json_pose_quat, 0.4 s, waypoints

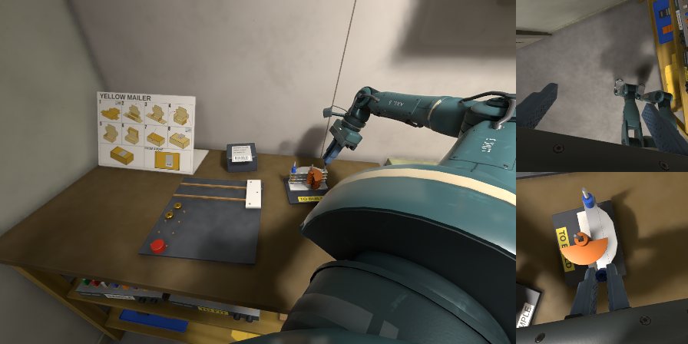R 298 -653 123, 26 26 -93, 71 -71 0, 13. L 402 421 359, 0 0 -100, 0 -100 0, 110. Base. Head -48 37. Camera 87 -65 499, 53 -59 -60, -74 -67 0
{"right": {"position": [0.298, -0.653, 0.123], "rotation": [0.074, -0.907, -0.376, -0.174], "gripper": 0.013}, "left": {"position": [0.402, 0.421, 0.359], "rotation": [0.000, 1.000, 0.000, 0.000], "gripper": 0.110}, "base": [0.000, 0.000, 0.000], "head": [-0.838, 0.645]}

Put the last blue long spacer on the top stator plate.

{"right": {"position": [0.298, -0.653, 0.112], "gripper": 0.007}}
